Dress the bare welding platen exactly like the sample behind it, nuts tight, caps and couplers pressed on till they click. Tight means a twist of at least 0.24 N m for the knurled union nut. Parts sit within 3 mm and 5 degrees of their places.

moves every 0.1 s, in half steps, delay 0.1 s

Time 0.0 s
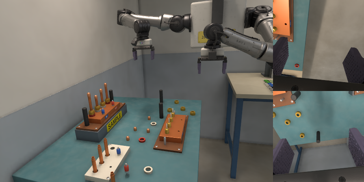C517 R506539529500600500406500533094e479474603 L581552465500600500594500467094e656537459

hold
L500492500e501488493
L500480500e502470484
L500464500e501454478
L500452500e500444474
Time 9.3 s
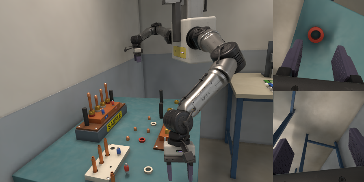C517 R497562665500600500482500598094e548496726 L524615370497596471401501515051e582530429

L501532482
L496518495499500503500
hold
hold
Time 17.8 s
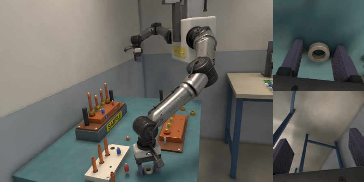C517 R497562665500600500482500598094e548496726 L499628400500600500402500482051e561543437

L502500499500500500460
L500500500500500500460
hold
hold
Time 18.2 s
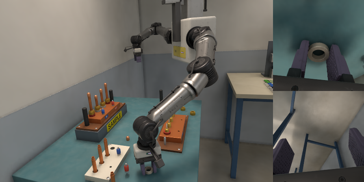C517 R497562665500600500482500598094e548496726 L499628400500600500402500482033e561543437

L500496500
L501478502
L502454506
L511426521
L523408544
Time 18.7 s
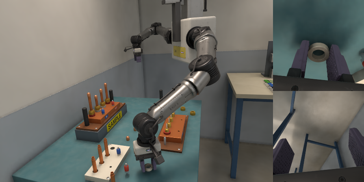C517 R497562665500600500482500598094e548496726 L499623400500600500402500482033e563540435

L538412573
L550430596
L557450613
L562466619
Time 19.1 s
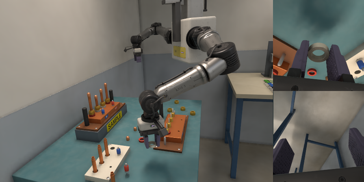C517 R497562665500600500482500598094e548496726 L506606414500600499402500482033e580529429

L563478623
L564486625
L561488624
L560490620
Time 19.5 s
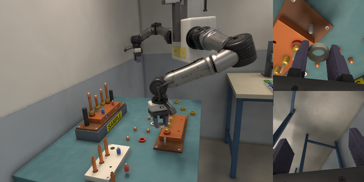C517 R497562665500600500482500598094e548496726 L518600440500600499402500482033e593523427

L553498606
L544510588
L529522557
L515526531
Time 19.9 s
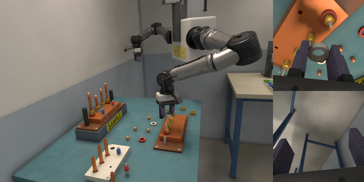C517 R497562665500600500482500598094e548496726 L529599462500600499402500482033e596522428

L507518510
hold
hold
hold
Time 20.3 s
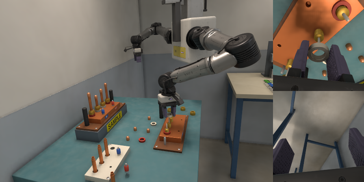C517 R497562665500600500482500598094e548496726 L531603466500600500402500482033e595523428

L498520501
L498538501
L500544500
L500538500e483508501
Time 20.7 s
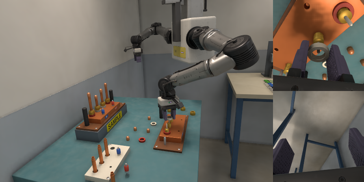C517 R497562665500600500482500598094e548496726 L530608466500600500402500482033e593525428

L499536498
L497532499
L500532500
L500530500
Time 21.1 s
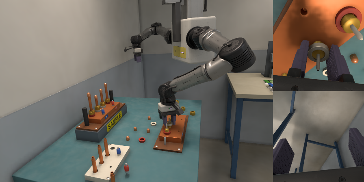C517 R497562665500600500482500598094e548496726 L530616466500600500402500482033e590527428

L500518500
hold
hold
L500502500500500500514
L500502500500500500511
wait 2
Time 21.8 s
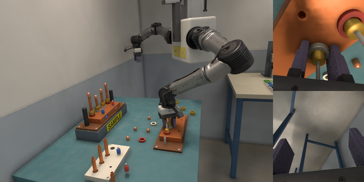C517 R497562665500600500482500598094e548496726 L530618466500600500402500482033e588529428

hold
hold
L500488500
L500466500
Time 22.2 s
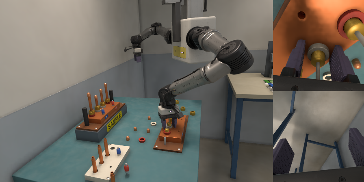C517 R497562665500600500482500598094e548496726 L530619466500600500402500482044e588529428

L499438503500500500507
L496414506
L478426531
L452464572
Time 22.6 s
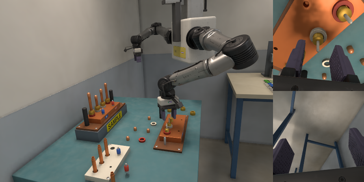C517 R497562665500600500482500598094e548496726 L530604467500600500402500482044e592525428

L433508604
L429542610
L444564589e394564536
L464578559e425554534
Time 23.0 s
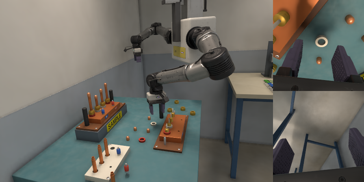C517 R497562665500600500482500598094e548496726 L516608487500600500402500482051e574534431

L482572529
L494556511
L499534503
hold
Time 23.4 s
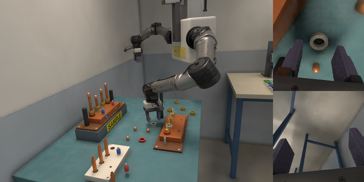C517 R497562665500600500482500598094e548496726 L512621493501600500402501482051e563544436

hold
L499500498
hold
L499506498
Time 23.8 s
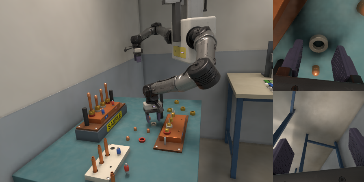C517 R497562665500600500482500598094e548496726 L512622493500600500402500482051e562545437

L502518499
L502526499
L500526500
L500518500500500500460
